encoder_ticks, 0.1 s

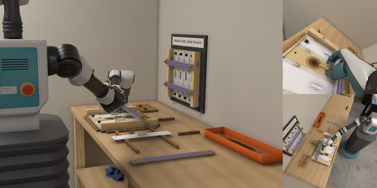R joints 37 41 67 43 -71 -13, 559 -549 56, 0 0 -100, 100 -4 0, 18, tips 15 30 125, 24 63 125, 6 63 125, -10 40 66, -22 39 59. Torso joints 356. Base. Camera -1332 24 509, 92 -34 -18, -35 -94 1
2465,2518,2812,2533,1243,1897,18,15,30,125,24,63,125,6,63,125,-10,40,66,-22,39,59,356,0,0,2048

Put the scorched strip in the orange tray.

2465,2511,2803,2546,1251,1859,18,15,30,124,24,63,125,6,63,125,-10,40,66,-21,39,59,356,0,0,2048
